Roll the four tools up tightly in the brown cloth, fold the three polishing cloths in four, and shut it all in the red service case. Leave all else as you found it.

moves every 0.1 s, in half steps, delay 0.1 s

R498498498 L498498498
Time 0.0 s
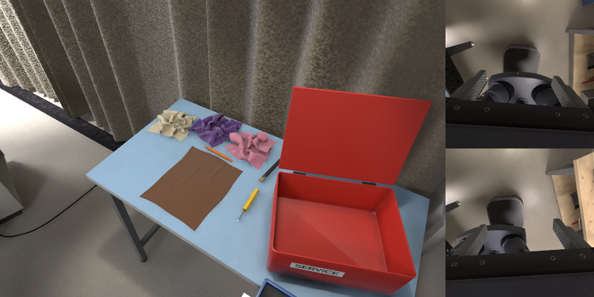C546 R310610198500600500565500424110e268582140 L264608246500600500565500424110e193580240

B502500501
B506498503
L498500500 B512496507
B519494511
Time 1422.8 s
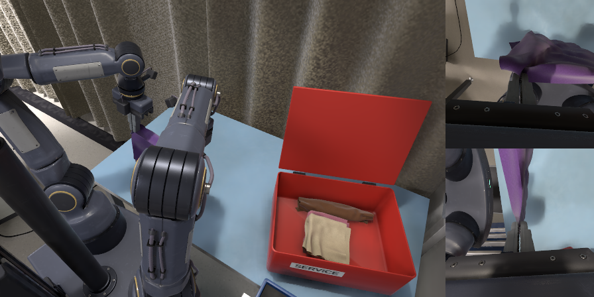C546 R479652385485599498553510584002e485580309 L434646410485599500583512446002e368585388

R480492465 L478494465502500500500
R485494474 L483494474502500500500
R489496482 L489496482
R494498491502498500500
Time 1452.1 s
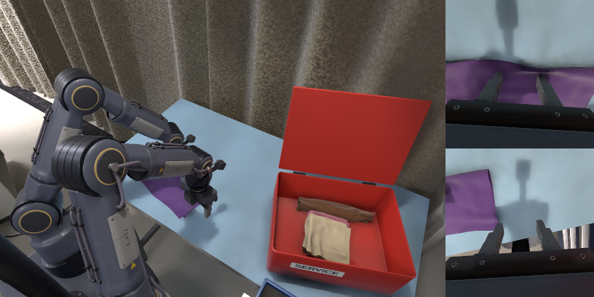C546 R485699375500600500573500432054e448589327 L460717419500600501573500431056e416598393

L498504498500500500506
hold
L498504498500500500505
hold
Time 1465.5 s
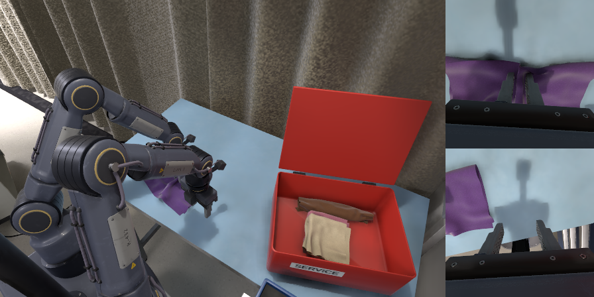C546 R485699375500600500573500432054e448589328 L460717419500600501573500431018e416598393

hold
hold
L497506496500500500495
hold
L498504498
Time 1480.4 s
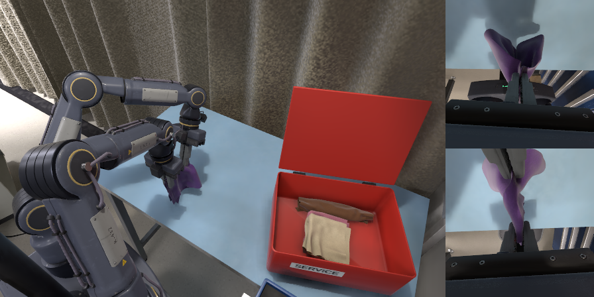C546 R460684389500600500588500453010e438589323 L470680407484587453587490452003e410605407

R528458463498482500500 L517460469501482504500
R528460463498482500500 L517460467501482504500
R528460463500482500500 L517460467501482504500
R528460463500482500500 L514458465503482504500
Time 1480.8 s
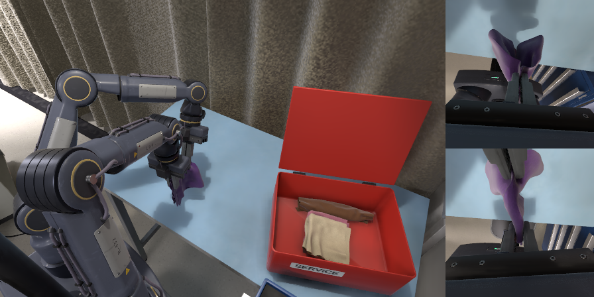C546 R466676382500600500593500465010e444584314 L473672401487587452593493463003e409602403

R528458461500480500500 L514458465501480504500
R528460463500482500500e523486457 L516458465501480504500
R528460463500482498500 L517460467501480504500
R528460463500482498500 L515460467501482504500
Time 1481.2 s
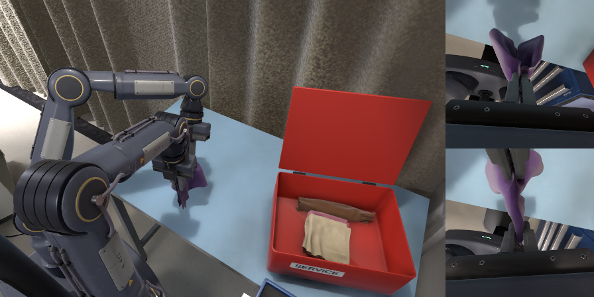C546 R471669375500600500597500476010e448581307 L476665395491587451597496474003e409599400

R528460463500482500500 L515460467501482504500
R525464467498484500500 L513464469501484504500
R521470472498486500500 L512468476501486504500
R513478480500490500500 L507478483500490502500
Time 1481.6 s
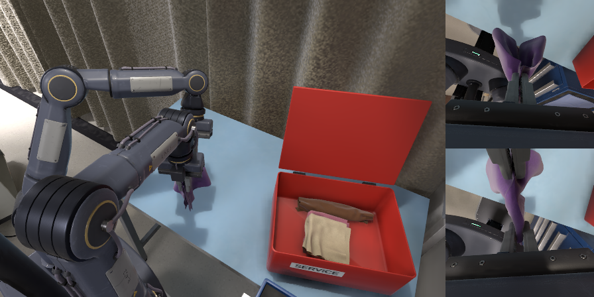C546 R477661368500600499599500489010e456579296 L480657388494587451599499487003e408596395

R508486486500494500497 L504486489500494502500
R503492493500498500497 L501494494500496500500
R502498498500500498497
R500500498500500498497
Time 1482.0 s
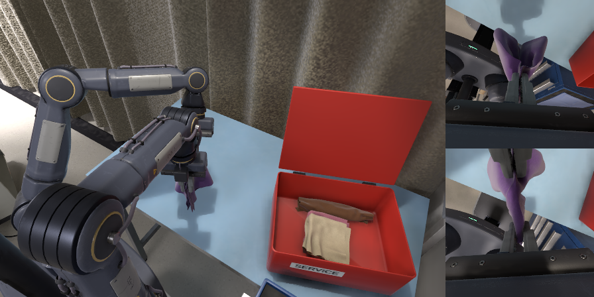C546 R479659366500600500600500492010e457579294 L481655387496587451600500491003e408595394

R498500498500500500497
hold
R500498498500500500497
hold
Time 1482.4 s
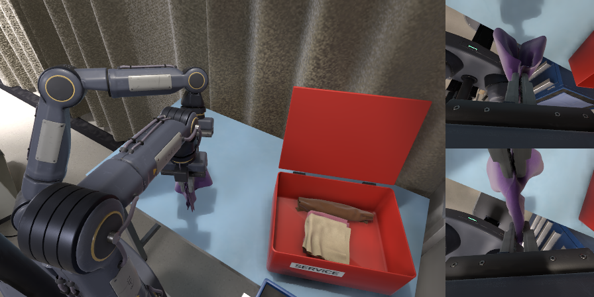C546 R479659366500600499600500492010e457579294 L480655387496587451600500491003e408595394

R498498498500500500497
R498500498500500500497
R498500498500500500497
R500500498500500500497
R500498498500500500497
R498498498500500500497
R498498498500500500497
R498500498502500500497
R500500498502500500497
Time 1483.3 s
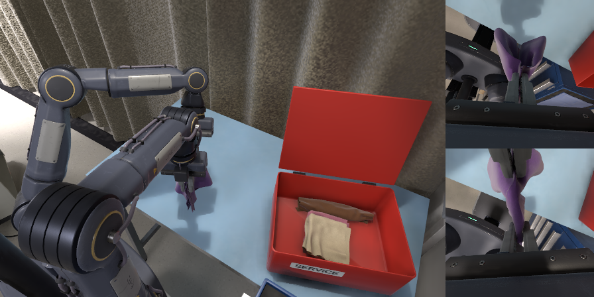C546 R479659366500600499600500492010e458579294 L480655387496587451600500490003e408595394

R500498498500500500497
R500498498500500500497
R498498498500500500497
R498500498500500500497
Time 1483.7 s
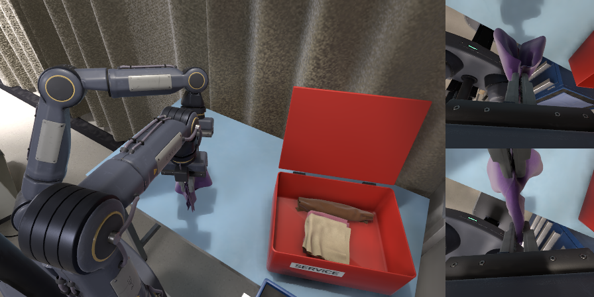C546 R479659366500600500600500492010e458579294 L480655387496587451600500491003e408595394

hold
R500500498500502498497
R500498498500500498497
R498498498500500500500
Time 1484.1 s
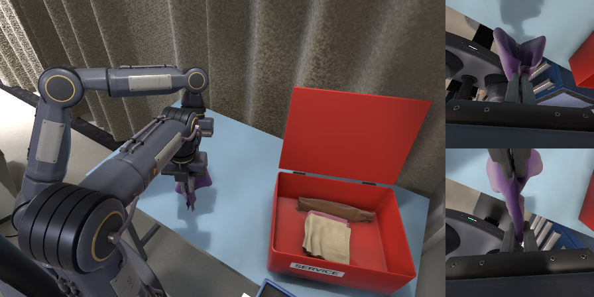C546 R479659366501600499600499492010e457579294 L480655387496587451600500490003e408595394

hold
hold
L498498498502500500500
R499498496 L498498500504500499500
R499498494 L498498500506500501500
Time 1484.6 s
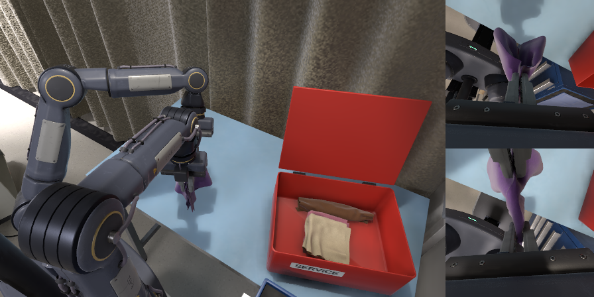C546 R479659366500600499600500492010e458579294 L480655387496587452600500490003e408595394

L500498500506500501500
R499498494 L500498502506500499500
R499498494502500500500 L498498502506500499500
L496498503506500499500
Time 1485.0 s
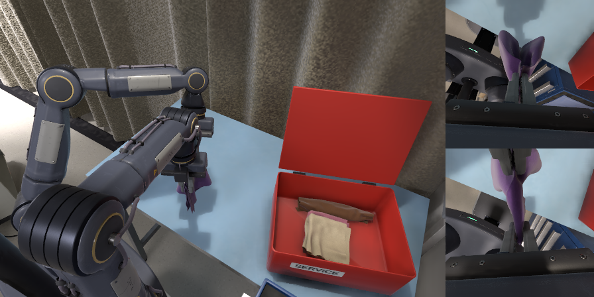C546 R479659365500600500600500492009e458579292 L481655387496589455600500490003e408594393

R498498498500500500497 L500498498500500500500
R498500500498500500497
R498500500500500500497
R500498498500500500497
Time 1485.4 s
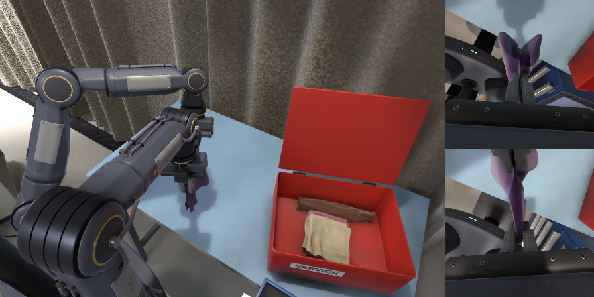C546 R479659365500600499600500492009e458579293 L481655388496589456600500490003e408594393

R499498496500500500497
hold
R498500498500500500497
hold
